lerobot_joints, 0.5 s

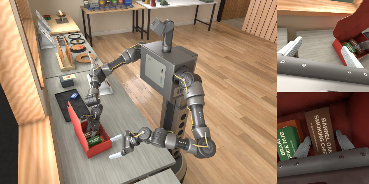R joints 67 13 -92 75 -65 -37 144, 596 -98 27, 34 0 -94, 0 -100 0, 71. L joints 27 51 -31 119 -36 -31 72, 584 250 225, 76 -45 -46, -51 -86 0, 110. Torso joints 794. Base. Camera 885 946 1125, -45 -68 -57, -84 54 3
{"right_j1.pos": 67.2, "right_j2.pos": 13.0, "right_j3.pos": -91.9, "right_j4.pos": 75.3, "right_j5.pos": -65.0, "right_j6.pos": -36.8, "right_j7.pos": 144.4, "right_grip.pos": 65, "left_j1.pos": 26.6, "left_j2.pos": 51.2, "left_j3.pos": -30.9, "left_j4.pos": 118.7, "left_j5.pos": -36.0, "left_j6.pos": -31.3, "left_j7.pos": 71.7, "left_grip.pos": 100, "t1.pos": 794.4, "forward.pos": 0.0, "left.pos": 0.0, "turn_left.pos": 0.0}

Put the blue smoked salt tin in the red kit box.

{"right_j1.pos": 80.0, "right_j2.pos": 20.2, "right_j3.pos": -96.9, "right_j4.pos": 93.3, "right_j5.pos": -72.6, "right_j6.pos": -28.8, "right_j7.pos": 157.3, "right_grip.pos": 68, "left_j1.pos": 26.8, "left_j2.pos": 51.0, "left_j3.pos": -31.1, "left_j4.pos": 118.7, "left_j5.pos": -36.2, "left_j6.pos": -31.7, "left_j7.pos": 71.8, "left_grip.pos": 100, "t1.pos": 794.5, "forward.pos": 0.1, "left.pos": 0.0, "turn_left.pos": 0.0}
